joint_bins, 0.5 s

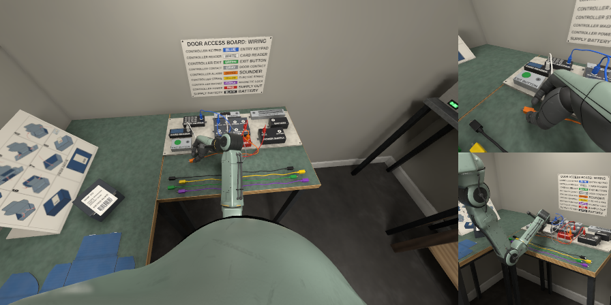R joints -14 14 106 38 -89 5, 540 293 883, -32 47 -82, 85 52 -3, 8, tips 19 37 148, 21 76 149, 8 53 89, -13 48 80. Torso joints 596. Base. Head 14 53. Camera 102 17 1568, 58 14 -80, 23 -97 0

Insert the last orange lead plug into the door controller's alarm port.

125 129 118 128 131 114 0 128 130 128 128 126 128 128 128 127 128 128 128 128 128 128 128 128 128
